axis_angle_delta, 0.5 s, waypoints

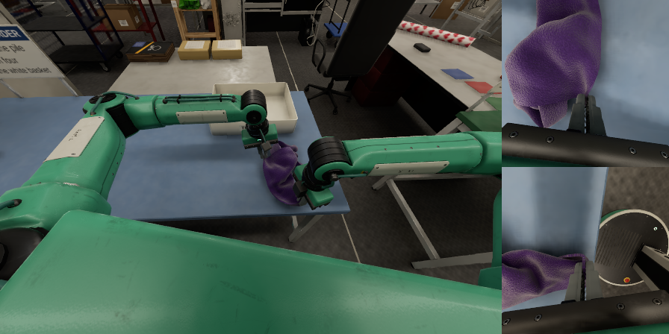R 361 -106 59, -1 0 -100, -88 -48 0, 4. L 523 35 58, 4 -19 -98, -24 95 -19, 3. Base. Head 10 55. Camera 126 13 542, 56 10 -82, 17 -98 0

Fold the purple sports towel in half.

right position: 0.8 0.3 2.7; rotation: 0.00 0.05 -1.00 1.5; gripper: 0.5
left position: -0.8 0.9 2.8; rotation: 0.43 0.08 0.90 5.4; gripper: 0.6
base: 0.0 0.0 0.0
